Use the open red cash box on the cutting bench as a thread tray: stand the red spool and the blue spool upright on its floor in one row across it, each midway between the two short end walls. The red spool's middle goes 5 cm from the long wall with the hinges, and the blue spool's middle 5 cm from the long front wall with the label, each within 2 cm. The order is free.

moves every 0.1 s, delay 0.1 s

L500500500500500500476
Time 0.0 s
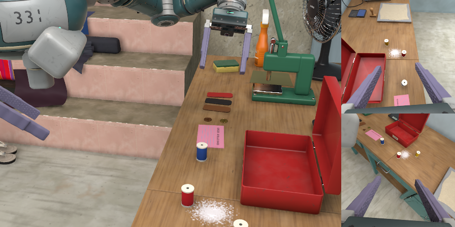C527 R447577390564572527545493411080e362565378 L529579457483571432402490514080e496559523

L498507501501497500500
L495517502502493500500
L493525502502488499500
L492528503503485499500
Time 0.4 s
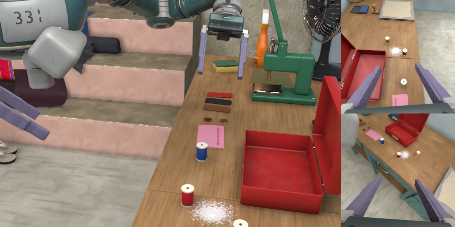C527 R447577390564572527545493411080e362565378 L528583457488572432401490507078e493560524

L492529503504483499500
L493527503504483499500
L494526504504483500500
L494524504504483500500
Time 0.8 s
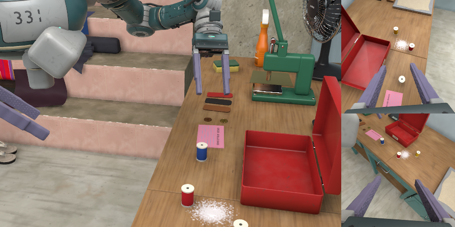C527 R447577390564572527545493411080e362565378 L525596458506576435402492482056e479567526

L494523503504484499500
L494524504504483499500
L494525504504483499500
L493525504504483499500
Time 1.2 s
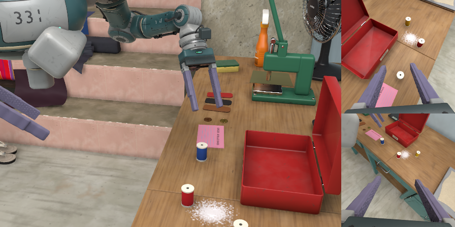C527 R447577390564572527545493411080e362565378 L522606460522580444410494457056e467571525

L492526505504483499500
L492527505504484499500
L492526505504486500500
L493524504503488500500
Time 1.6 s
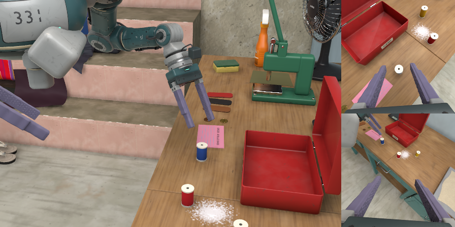C527 R447577390564572527545493411080e362565378 L519618462535582455423498436056e453575520

L495517503502493499500
L497507501501497500500
L499501501
hold
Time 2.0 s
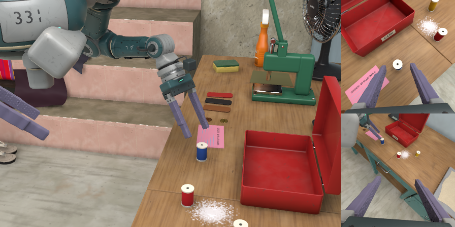C527 R447577390564572527545493411080e362565378 L517623463539583460429500429056e446577515

hold
L502507498
L505517496
L508525494
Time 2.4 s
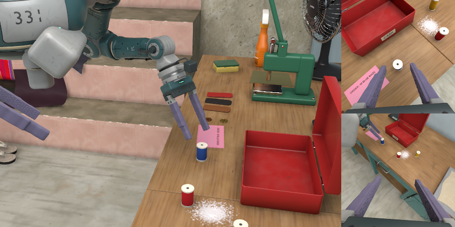C527 R447577390564572527545493411080e362565378 L518625462539583460429500430056e446577514

L509529493500500500486
L508526494
L505519495
L503512497
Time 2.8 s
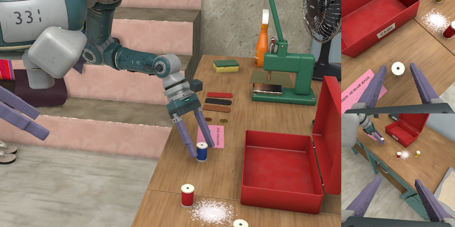C527 R447577390564572527545493411080e362565378 L521637459539583460429500430056e449581510

hold
hold
L501499500500500500460
L501500500500500500460
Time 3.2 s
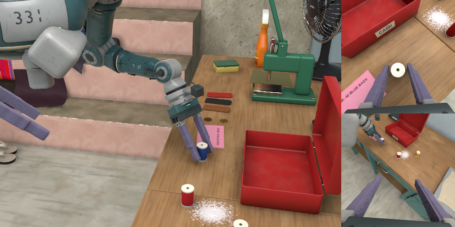C527 R447577390564572527545493411080e362565378 L522639459539583460429500430038e450582509

L500500500500500500467
hold
hold
hold
L503489499
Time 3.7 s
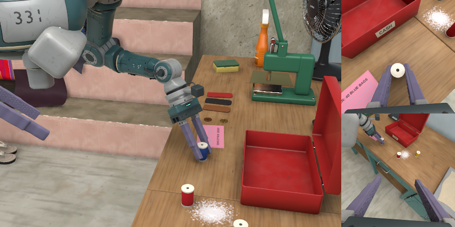C527 R447577390564572527545493411080e362565378 L522638459539583460429500430027e450582509

L506476497500499500500
L514465494500494500500
L522461491500488500500
L531467487500484500500
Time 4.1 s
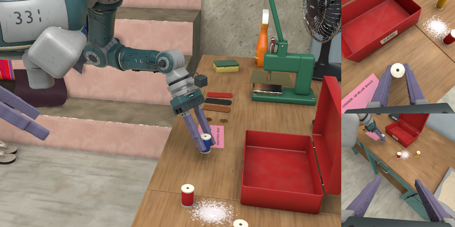C527 R447577390564572527545493411080e362565378 L525629458541583462432500427027e452583508

L536477484500483500500e538515472
L535488484500485499500e550500497
L532496486500487499500e557485518
L530501487500489500500e556480516
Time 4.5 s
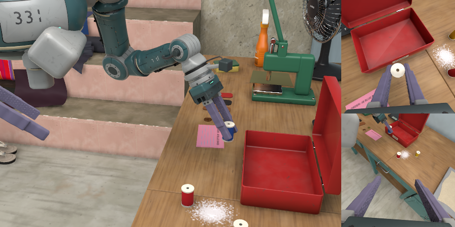C527 R447577390564572527545493411080e362565378 L539619451548583472450500413027e469588501

L532504485499489500500e551481502
L533506484499490500500e542485490
L529508486500494500500e529491485
L522509489500498500500
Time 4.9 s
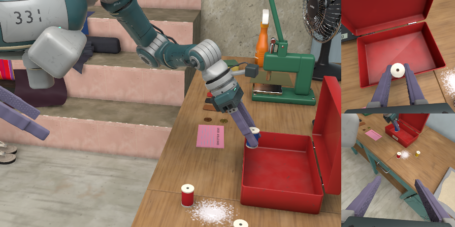C527 R447577390564572527544493411080e362565378 L553620445553583481466500406027e491580502

L511507494
hold
hold
hold
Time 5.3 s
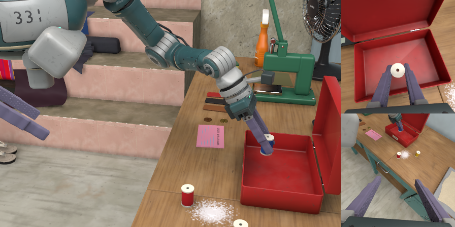C527 R447577390564572527545493411080e362565378 L559622442553583482468500405027e495579498

L500501499
hold
L500505500
L500514500e502498503
L499521499499499500500e506494505
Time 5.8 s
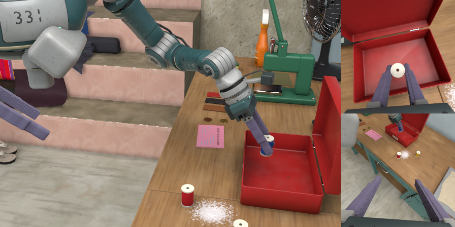C527 R447577390564572527545493411080e362565378 L559623442553583482467500405027e495579498

L500523500e508493504
L500522500e508493503
L500519500e508494501
L500514500e507494500
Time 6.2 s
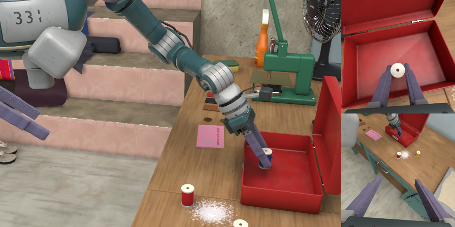C527 R447577390564572527545493411080e362565378 L559633442553583482468500405027e498577500

L500510500e506495500
L500506500500500501516
hold
hold
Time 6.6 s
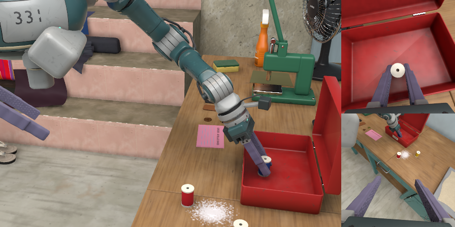C527 R447577390564572527545493411080e362565378 L559637442553583482468499405027e500575500

hold
hold
hold
hold
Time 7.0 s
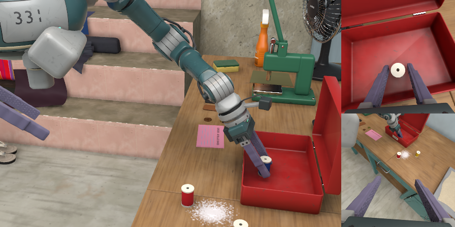C527 R447577390564572527545493411080e362565378 L559638442553583482468499405043e500575500

hold
L495488501
L490475502500502500500
L486468502500508499500
L481465499500515499500
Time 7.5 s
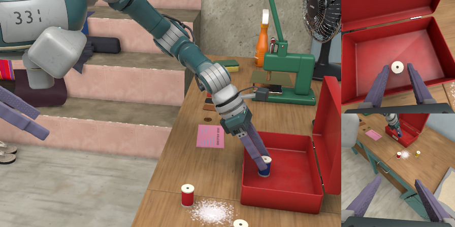C527 R447577390564572527545493411080e362565378 L556631442552583480466499406043e501573503

L476470495500518499500
L473478490499519499500
L472486487499519500500
L471491485499520500500
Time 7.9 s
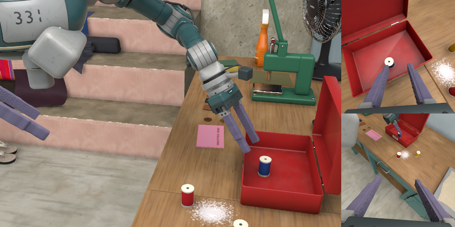C527 R447577390564572527545493411080e362565378 L545619440547582466443499418043e503564512

L472495485499519499500
L471499484499519499513e504490503
L471501484500519499500
L471502484499519499500
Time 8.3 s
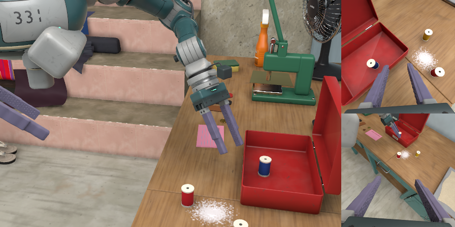C527 R447577390564572527545493411080e362565378 L533618433537581454422500437043e504559515

L470504483499520500500
L468506482499519500500
L466510481499517500500
L465514482499515500500
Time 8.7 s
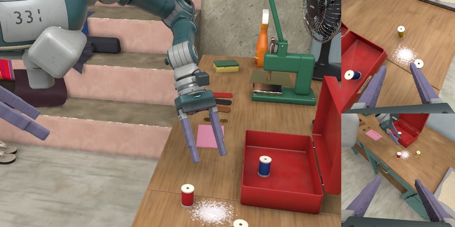C527 R447577390564572527545493411080e362565378 L520620426523580444408500462056e505559514

L471515485500509500500
L479513489500503500500
L488508494
hold
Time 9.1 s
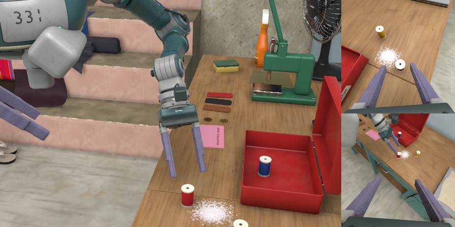C527 R447577390564572527545493411080e362565378 L509625420517580442404500472056e501568510

hold
hold
hold
L501509496
L502518492
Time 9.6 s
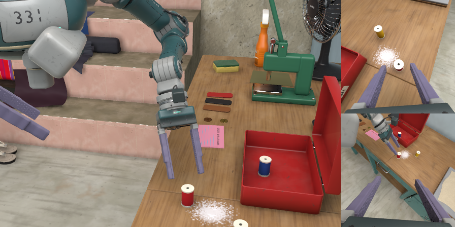C527 R447577390564572527545493411080e362565378 L508626420517580442404500472056e500569509

L502523489
L502523490499500500486
L502519492
L501514494
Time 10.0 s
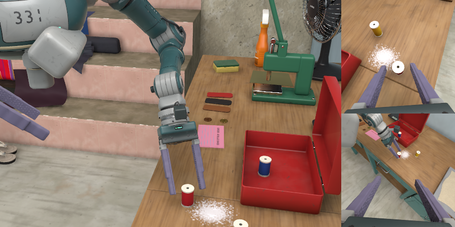C527 R447577390564572527545493411080e362565378 L509635416517579442404500472056e497575505

L501507496
hold
hold
L500500501501500500460
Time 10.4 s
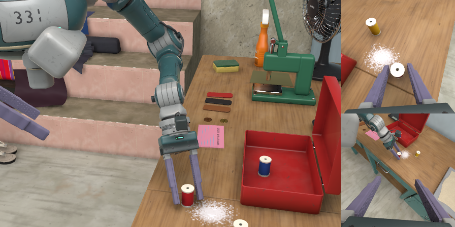C527 R447577390564572527545493411080e362565378 L510638414517579441404500472042e496577503

L500500501501500500460
L500500500500500500467
hold
hold
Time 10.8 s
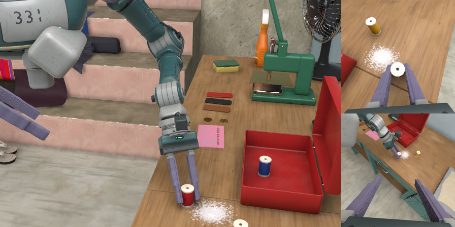C527 R447577390564572527545493411080e362565378 L510638414517580442404500472027e496577503

hold
L503487501
L508473502500499500500e515485506
L518463506500494500500
L527461509500487501500
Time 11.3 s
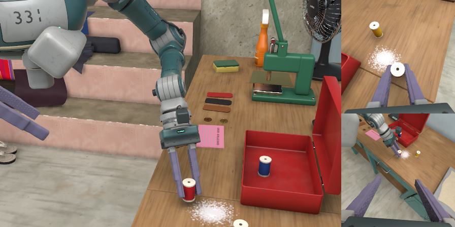C527 R447577390564572527545493411080e362565378 L511633415517579442404500472027e499574504

L533469512500483501500
L538480514500481500500
L540490514500480499500
L539497514500480499500
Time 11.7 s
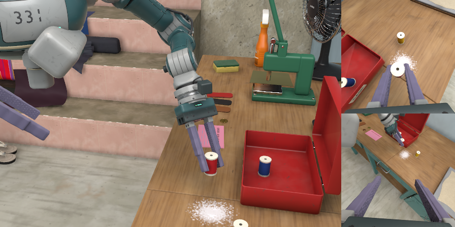C527 R447577390564572527545493411080e362565378 L525619420529580447413499451027e503568507

L539500514500480500500
L538500515500481500500
L539500515500481499500
L538500515501480499500
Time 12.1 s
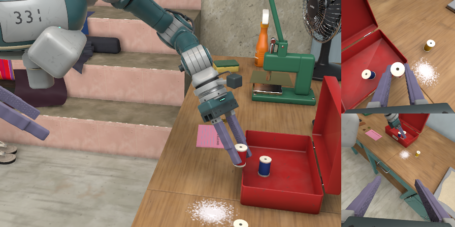C527 R447577390564572527545493411080e362565378 L541619426543580458431499428027e503569505

L541500516501480500500
L543501517500481500500
L544503518500484499500
L543506517500487499500
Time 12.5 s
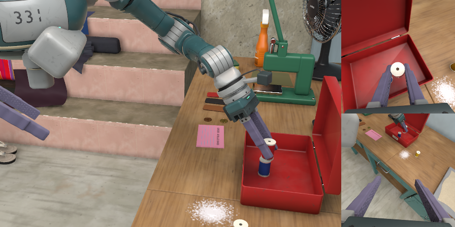C527 R447577390564572527545493411080e362565378 L559619433553580472454499411027e504571500

L535508513500493499500
L524509509
L513506505
hold
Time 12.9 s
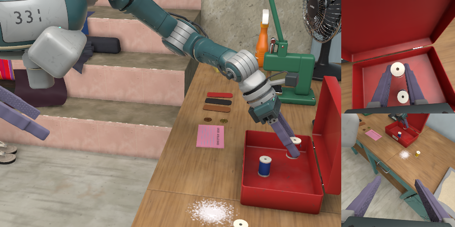C527 R447577390564572527545493411080e362565378 L574622438557580479466500406027e507571495

L500500500500500500500
hold
L500502500
L500510499
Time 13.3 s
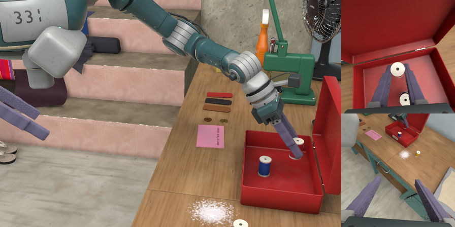C527 R447577390564572527545493411080e362565378 L575623439557580479466499406027e507570495

L500518499
L499522500
L499522500
L500520500
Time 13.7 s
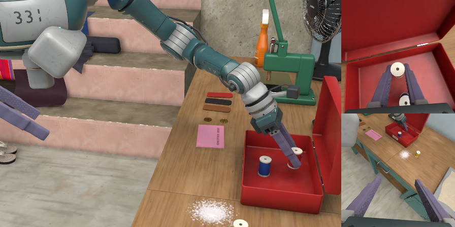C527 R447577390564572527545493411080e362565378 L575631439557580479466500406027e506573493

L500516500
L500511501501500500500
L500508500501500500516
hold
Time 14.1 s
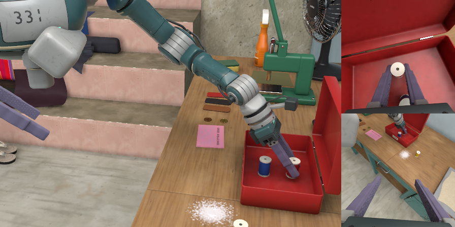C527 R447577390564572527545493411080e362565378 L575637439557580479465500406027e504575491

L500501500
hold
hold
hold
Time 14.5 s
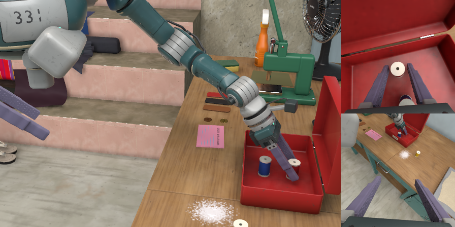C527 R447577390564572527545493411080e362565378 L575638439557580479466500406043e504575490

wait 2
L496489501
L492478503
L487469505
L482463507500500500537
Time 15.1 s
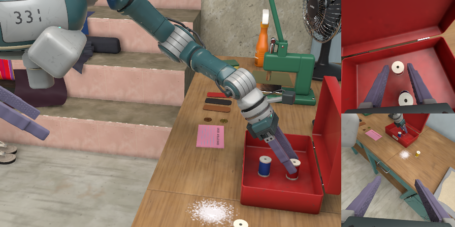C527 R447577390564572527545493411080e362565378 L573631440557580479465500406043e504574493

L476462509
L472466511
L469472511
L470479511
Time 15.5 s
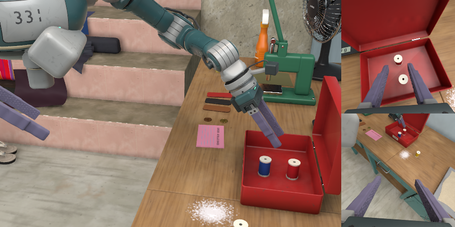C527 R447577390564572527545493411080e362565378 L562616444557579479465500406049e504569505

L474486510
L481491508
L489495505
hold
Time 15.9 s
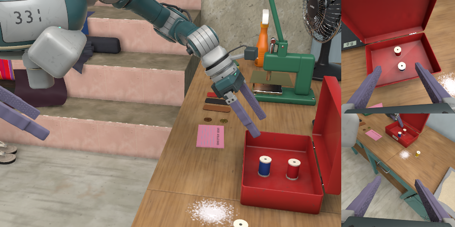C527 R447577390564572527545493411080e362565378 L552610447557579479465500406080e501566512

hold
hold
hold
hold
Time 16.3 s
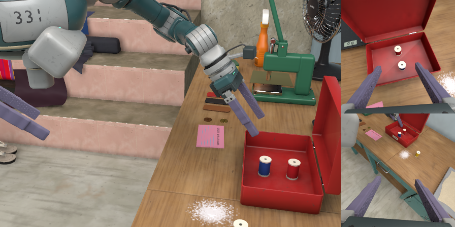C527 R447577390564572527545493411080e362565378 L552610447557580479465500406080e500566513

hold
hold
hold
hold
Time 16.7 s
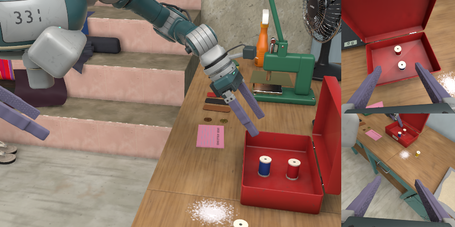C527 R447577390564572527545493411080e362565378 L552610447557580479465500406080e500566513

done
